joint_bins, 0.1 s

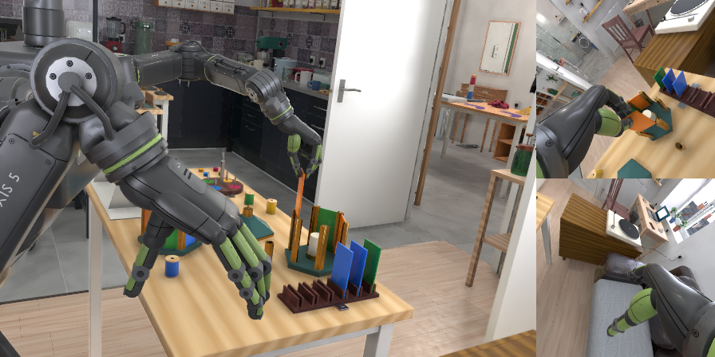R joints 8 56 45 123 70 -114 8, 331 -457 1103, 0 0 -100, 100 0 0, 96, tips 15 -12 123, 21 106 124, 4 106 125, -13 107 122, -28 104 102. L joints 104 60 -104 113 62 -64 62, 521 251 1034, 4 0 -100, -100 -1 -4, 0, tips 15 -40 124, 23 -54 125, 5 -54 125, -10 -43 56, -22 -42 51. Torso joints 449. Base. Camera 360 -902 1356, 7 96 -29, 99 -4 10

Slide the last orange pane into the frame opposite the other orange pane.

128 128 128 128 128 128 128 255 128 128 128 128 128 128 128 128 128 128 128 128 128 128 128 127 128 128 128 127 129 128 0 128 128 128 128 128 128 128 128 128 128 128 128 128 128 128 128 128 128 128
